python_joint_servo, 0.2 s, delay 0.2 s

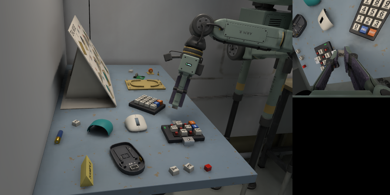R joints -99 103 80 110 91 83 7, 626 363 71, 27 23 -94, -30 -90 -31, 16. Torso joints 574. Base. Camera 843 1054 396, -15 -90 -41, -99 13 7
arm.servo_j([-1.733, 1.798, 1.390, 1.920, 1.587, 1.445, 0.119])
arm.gripper.move(0.016)
torso.move(0.574)
base.move(0.000, 0.000, 0.000)

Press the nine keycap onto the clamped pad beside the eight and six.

arm.servo_j([-1.648, 1.799, 1.435, 1.684, 1.538, 1.478, 1.082])
arm.gripper.move(0.008)
